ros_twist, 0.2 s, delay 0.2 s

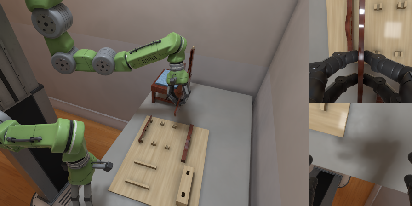R 440 -150 129, 0 1 -100, 39 -92 -1, 126, tips 18 -74 147, 18 74 147, -18 74 147, -18 -74 147. L 584 313 187, 24 -20 -95, -97 -8 -22, 0, tips 18 8 145, 18 -8 145, -18 -8 144, -18 8 145. Base. Camera 753 -339 735, -32 70 -64, 91 41 0

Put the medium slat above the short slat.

right_twist: {linear: {x: 0.000, y: 0.000, z: 0.000}, angular: {x: 0.00, y: 0.00, z: 0.00}}
right_gripper: {position: 0.126}
right_thumb: {thumb_x: 0.000, thumb_y: 0.000, thumb_z: 0.000}
right_index: {index_x: 0.000, index_y: 0.000, index_z: 0.000}
right_middle: {middle_x: 0.000, middle_y: 0.000, middle_z: 0.000}
right_ring: {ring_x: 0.000, ring_y: 0.000, ring_z: 0.000}
left_twist: {linear: {x: 0.008, y: 0.114, z: 0.191}, angular: {x: 0.03, y: -0.35, z: -0.03}}
left_gripper: {position: 0.000}
left_thumb: {thumb_x: 0.000, thumb_y: 0.000, thumb_z: 0.000}
left_index: {index_x: 0.000, index_y: 0.000, index_z: 0.000}
left_middle: {middle_x: 0.000, middle_y: 0.000, middle_z: 0.000}
left_ring: {ring_x: 0.000, ring_y: 0.000, ring_z: 0.000}
cmd_vel: {linear: {x: 0.000, y: 0.000}, angular: {z: 0.00}}
